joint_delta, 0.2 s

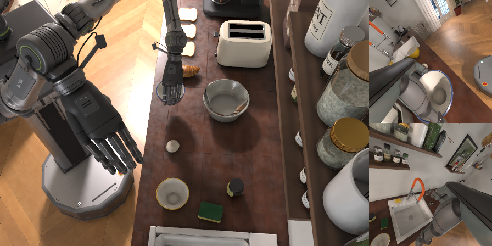R joints 119 8 34 13 -107 33, 754 37 766, 9 12 -99, 99 -10 8, 114, tips 18 -13 147, 25 124 148, 5 125 149, -15 125 145, -33 123 122. L joints -32 92 126 97 -30 -36, 351 476 130, 0 0 -100, -64 77 0, 114, tips 18 20 144, 26 -128 147, 4 -125 149, -15 -122 144, -33 -121 123. Torso joints 893. Camera 1125 -89 1449, -39 33 -86, 66 75 -1

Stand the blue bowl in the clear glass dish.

R500500501500498500500t500500500r500500500 L539557421676480374498t499482504i499515504m500505501r500500500l500500500
